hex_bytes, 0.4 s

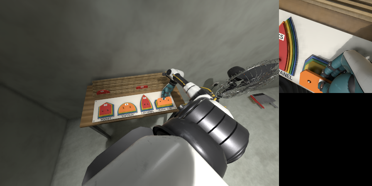R 205 678 416, -31 40 -86, -18 86 47, 0, tips 17 40 123, 22 54 126, 4 52 124, -12 50 121, -27 49 108. Base. Head -37 55. Camera 727, 0 82 57, 100 0 0

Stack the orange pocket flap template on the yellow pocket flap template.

7EE81081D7687DF7B5FFF800800800800800800800800800800800800800800800800800800800800
